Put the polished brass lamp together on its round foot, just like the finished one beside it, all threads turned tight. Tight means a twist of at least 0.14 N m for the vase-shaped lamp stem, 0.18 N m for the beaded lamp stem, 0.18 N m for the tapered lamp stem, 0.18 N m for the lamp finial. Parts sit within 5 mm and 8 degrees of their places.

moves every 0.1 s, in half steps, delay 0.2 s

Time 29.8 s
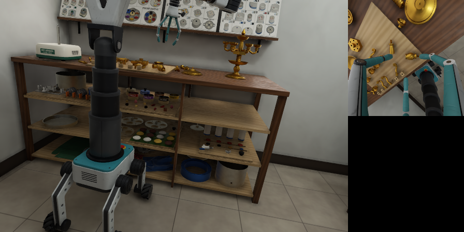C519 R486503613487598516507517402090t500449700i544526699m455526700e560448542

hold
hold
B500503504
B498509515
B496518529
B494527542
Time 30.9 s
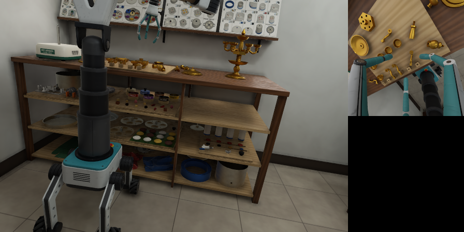C519 R443502624483598513529517406090t500449700i544526699m455526700e529448572

B488547577
B489545574
B490542568
B491537560
B493530549
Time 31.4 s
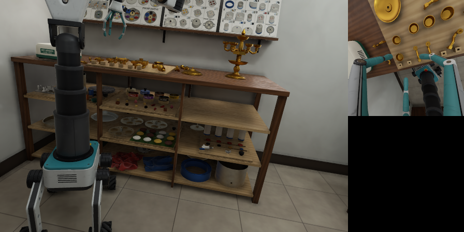C519 R382502624481598507555517418090t500449700i544526699m455526700e485448597

B495522536
B497514522
B498506509
hold
hold
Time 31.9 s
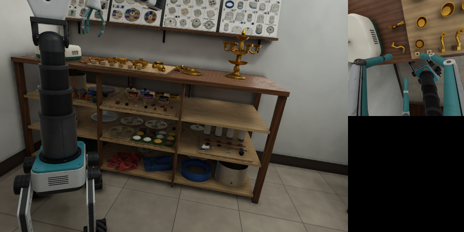C519 R364502619480598506562517423090t500449700i544526699m455526700e466448603

hold
hold
hold
R514482493t500503500i497498500m503498500
R541472491502504501500t500505500i496497500m504498500
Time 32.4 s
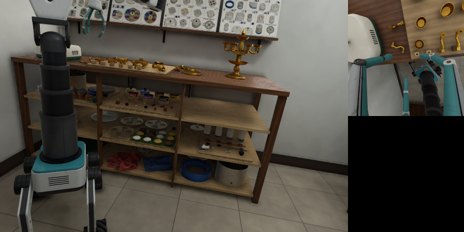C519 R365503620480598506562517423090t500449700i544526699m455526700e465448603

R585482486504510500500t500505500i496498500m504498500
R617504480506516502500t500504500i496498500m504498500
R638524477506520502500t500507499i491495499m509495499
R647528475507524504500t500501500i498499500m502499500
R647530475507528504500
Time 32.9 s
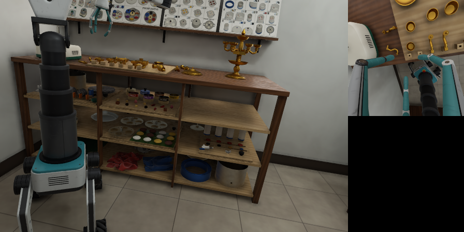C519 R386502617479597511554521418071t500458699i536521699m464521699e483444588

R648530474508530505500
R645530474510532506500e584418302
R647530475510532506500e563416298
R647530475512534508500e537420302
R647530475511534509500e518428309
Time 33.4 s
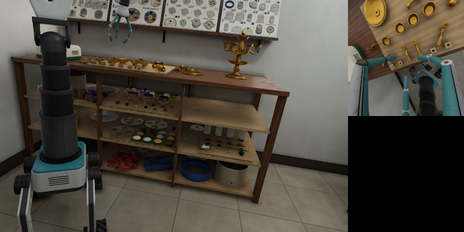C519 R416509612479595522535528411076t500455700i538522699m461522700e504429548

R648532474511534509500e502440323
R648532476511532512500e491458337
R648532476511530512500e484478352
R650532477510530511500e481500371
R648532476510528511500e480524387
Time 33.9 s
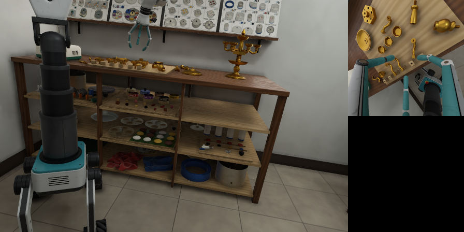C519 R448516608478591535510537408076t500455700i538522699m461522700e504417510

R647532478508524510500e483544401
R638534482508520510500e486558422
R623538486506516506500e491564447
R581544500504510505500e500556481
R537544512e509540513
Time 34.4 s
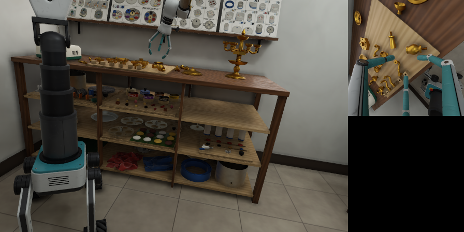C519 R483524603478587544489543410076t500455700i538522699m461522700e500425489

R507532514e510520521
Re507510519
hold
hold
hold
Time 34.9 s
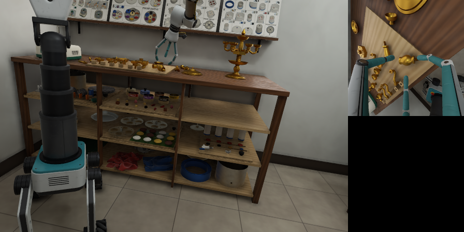C519 R486530605478586545488543411076t500455700i538522699m461522700e501429490

hold
hold
hold
R496498502
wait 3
R500512512498486499500
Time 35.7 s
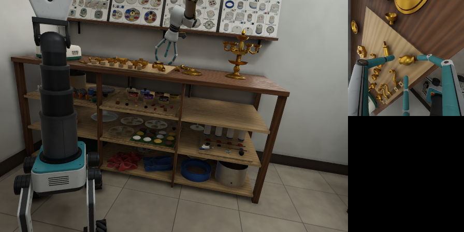C519 R485530605478586545488544411076t500455700i538522699m461522700e501429491

R502528523498472499500
R497544531500468500500
R491550530500476500500e515554547
R485546524e511542543
R484536518501494498500
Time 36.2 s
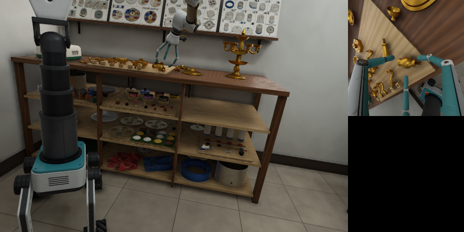C519 R485536609471587541502543410076t500455700i538522699m461522700e504436497

R488524511
R491512506
R496504502
R497500501
hold
